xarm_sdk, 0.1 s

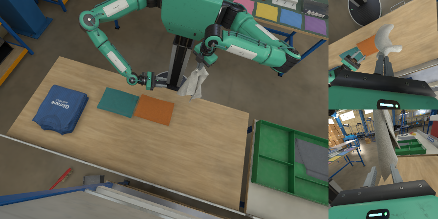R 469 -22 1180, -27 95 -14, 96 27 0, 38. L 451 144 1403, 0 0 -100, 57 82 0, 4. Base. Camera 1034 64 2123, -38 -4 -93, -28 96 8
right.set_servo_cartesian([469.3, -22.3, 1179.7, -178.3, -81.7, 103.9])
right.set_gripper_position(293)
left.set_servo_cartesian([451.1, 143.8, 1402.7, 180.0, 0.1, 145.2])
left.set_gripper_position(29)
base.move(0.0, 0.0, 0.0)

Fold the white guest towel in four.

right.set_servo_cartesian([469.7, -22.1, 1180.4, -178.6, -81.7, 104.1])
left.set_servo_cartesian([451.3, 143.7, 1402.7, 180.0, 0.1, 145.1])
left.set_gripper_position(0)
base.move(0.0, -0.1, 0.0)
